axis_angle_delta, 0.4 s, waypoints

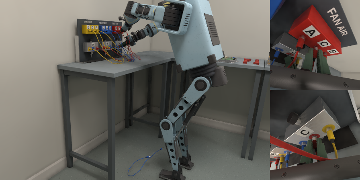R 690 -186 957, 81 30 -50, 1 -86 -51, 11. L 688 -177 1092, 80 -37 -46, 1 -77 63, 11. Base. Camera -444 1464 1107, 49 -83 -28, -86 -52 3

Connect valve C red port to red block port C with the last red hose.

right position: 0.9 -0.1 0.7; rotation: -0.10 -0.88 -0.46 1.5; gripper: 0.0
left position: 0.8 0.4 0.6; rotation: -0.23 -0.61 0.76 1.6; gripper: 0.0
base: 0.0 0.0 0.0
